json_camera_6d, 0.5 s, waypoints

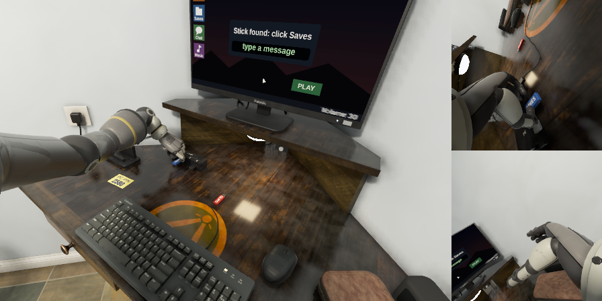R 129 150 89, 7 -45 89, 99 -11 -13, 81, tips 13 -10 103, 18 89 104, 3 90 105, -11 90 102, -24 88 86. L -190 36 852, 15 66 74, -83 -32 45, 15, tips 14 -20 91, 14 -59 92, 5 -36 63, -8 -34 56, -18 -33 50. Camera 1265, 6 -86 -50
{"right": {"position": [0.129, 0.150, 0.089], "rotation": [-0.155, -0.885, -0.438, 0.986, -0.109, -0.129], "gripper": 0.081, "thumb": [0.013, -0.010, 0.103], "index": [0.018, 0.089, 0.104], "middle": [0.003, 0.090, 0.105], "ring": [-0.011, 0.090, 0.102], "little": [-0.024, 0.088, 0.086]}, "left": {"position": [-0.190, 0.036, 0.852], "rotation": [-0.538, 0.680, -0.498, -0.830, -0.324, 0.454], "gripper": 0.015, "thumb": [0.014, -0.020, 0.091], "index": [0.014, -0.059, 0.092], "middle": [0.005, -0.036, 0.063], "ring": [-0.008, -0.034, 0.056], "little": [-0.018, -0.033, 0.050]}}

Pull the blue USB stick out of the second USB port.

{"right": {"position": [0.129, 0.150, 0.089], "rotation": [-0.156, -0.885, -0.438, 0.986, -0.109, -0.129], "gripper": 0.081, "thumb": [0.013, -0.010, 0.103], "index": [0.018, 0.089, 0.104], "middle": [0.003, 0.090, 0.105], "ring": [-0.011, 0.090, 0.102], "little": [-0.024, 0.088, 0.086]}, "left": {"position": [-0.191, 0.050, 0.858], "rotation": [-0.538, 0.680, -0.498, -0.830, -0.325, 0.453], "gripper": 0.016, "thumb": [0.015, -0.019, 0.090], "index": [0.014, -0.059, 0.092], "middle": [0.005, -0.037, 0.062], "ring": [-0.009, -0.034, 0.056], "little": [-0.017, -0.032, 0.050]}}
